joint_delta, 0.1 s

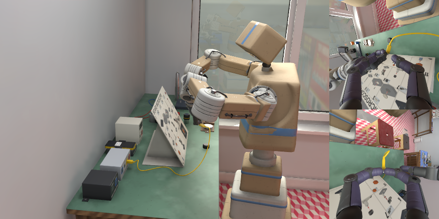R joints 105 10 -103 92 -31 38 94, 299 88 176, -43 64 -64, 0 71 70, 1, tips 0 -10 130, 0 7 132. L joints 114 58 -93 131 -46 29 90, 297 123 223, -7 -70 -71, 0 71 -71, 33, tips 0 25 146, 0 -25 147. Torso joints 401. Base. Camera 27 1638 785, 26 -91 -33, -96 -28 1

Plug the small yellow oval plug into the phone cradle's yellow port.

R500500500500500500500499t500515489i500475480 L499497499503498495488501t500500500i500500500
